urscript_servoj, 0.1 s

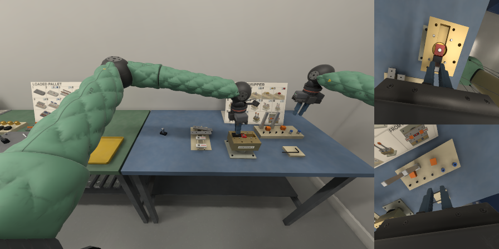R joints 97 53 -91 82 -87 94 -151, 888 -455 181, 0 0 -100, -1 -100 0, 18. L joints 103 21 -101 104 100 -70 4, 704 -123 140, 3 -17 -98, -98 -21 1, 11. Torso joints 619. Base. Camera 150 15 544, 79 19 -58, 23 -97 -1
servoj([1.6868, 0.9301, -1.5929, 1.4244, -1.5231, 1.6483, -2.6394]) # right
rq_move(213) # right
servoj([1.7990, 0.3628, -1.7714, 1.8227, 1.7378, -1.2247, 0.0709]) # left
rq_move(229) # left
set_torso([0.619])
set_base([0.000, 0.000, 0.0000])

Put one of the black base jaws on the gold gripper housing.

servoj([1.7998, 0.3614, -1.7760, 1.8240, 1.7340, -1.2299, 0.0742]) # left
rq_move(255) # left
set_base([0.000, 0.000, -0.0005])
